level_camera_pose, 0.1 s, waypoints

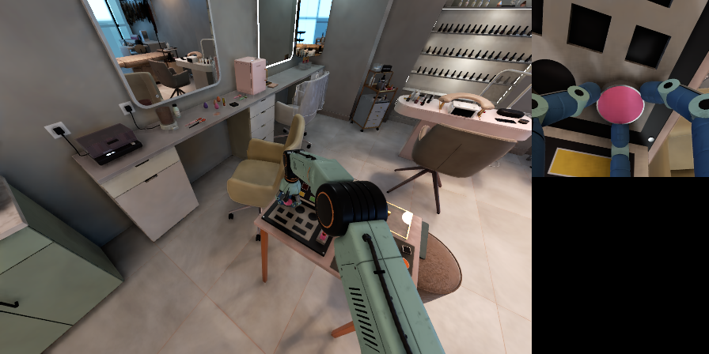R 105 661 530, -1 100 0, -67 -1 75, 39, tips 0 -28 146, 25 14 146, -23 13 146. Base. Camera 689, 0 69 73, 100 0 0
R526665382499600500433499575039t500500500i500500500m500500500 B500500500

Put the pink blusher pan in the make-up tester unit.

R526665382499600500433499575045t500497500i503501500m497502500
